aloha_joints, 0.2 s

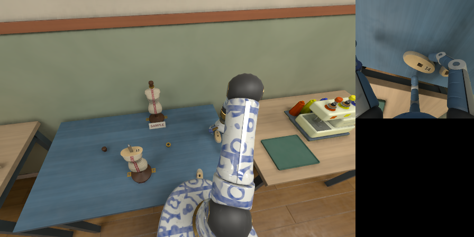R joints 20 49 -6 99 9 32 -22, 497 -195 29, 0 0 -100, 99 -16 0, 114, tips 0 -111 127, 36 21 147, -36 21 147. Torso joints 542. Base. Camera 17 139 803, 65 -10 -76, -15 -99 0
[0.345, 0.855, -0.101, 1.734, 0.151, 0.561, -0.383, 0.80, 0.000, -0.111, 0.127, 0.036, 0.021, 0.147, -0.036, 0.021, 0.147, 0.542, 0.000, 0.000, 0.000]

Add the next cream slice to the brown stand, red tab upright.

[0.347, 0.878, -0.097, 1.730, 0.154, 0.540, -0.384, 0.80, 0.000, -0.111, 0.127, 0.035, 0.021, 0.147, -0.036, 0.021, 0.147, 0.542, 0.000, 0.000, 0.000]
